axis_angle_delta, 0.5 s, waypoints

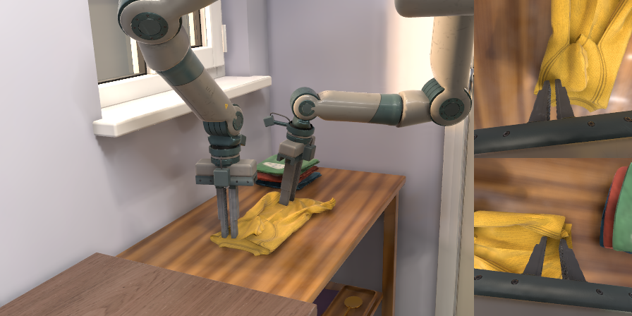R 458 -185 797, 21 0 -98, 0 -100 0, 26. L 488 65 798, 0 0 -100, -97 -26 0, 10. Base. Camera -99 1024 1285, 48 -83 -27, -87 -49 -5

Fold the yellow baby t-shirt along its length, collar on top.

right position: -0.1 -0.7 -0.2; rotation: -0.45 0.85 -0.29 0.2; gripper: 2.6
left position: -0.1 0.8 0.0; rotation: 0.83 0.06 -0.56 0.1
base: 0.0 0.0 0.0
